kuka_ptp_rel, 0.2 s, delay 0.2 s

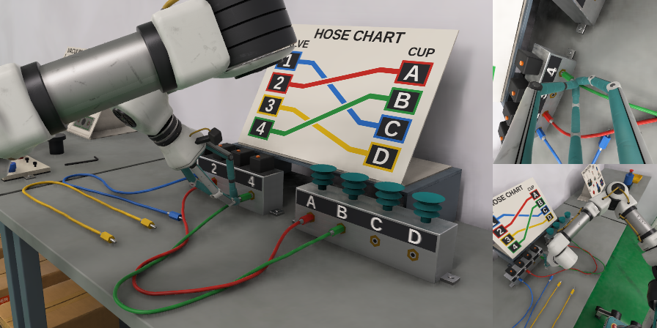R joints 125 33 -113 113 -120 75 97, 666 -98 864, 67 -12 -73, -72 12 -68, 0, tips 0 2 197, 6 3 201, -5 5 200. Torso joints 201. Base. Camera -21 -803 1230, 69 67 -29, 70 -71 1

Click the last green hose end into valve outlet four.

PTP_REL {A1 -0.20, A2 0.01, A3 0.04, A4 -0.83, A5 0.05, A6 -0.39, A7 -0.71}
GRIP(81.3)
